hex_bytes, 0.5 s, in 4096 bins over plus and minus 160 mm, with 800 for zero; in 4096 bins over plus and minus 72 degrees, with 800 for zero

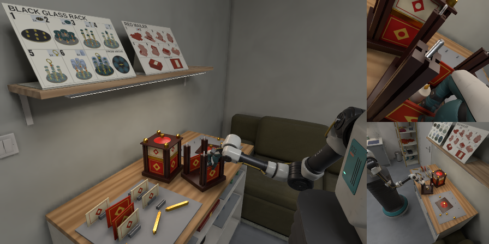R 158 608 991, -5 100 6, -53 -8 84, 1, tips 14 36 125, 23 51 126, 6 53 126, -10 43 56, -22 42 51. Base. Camera 724, 0 33 94, 100 0 0

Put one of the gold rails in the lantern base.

80281065A800800800D6A8007CA80280888A80C80186E8038057DE8537FD7F782A800800800
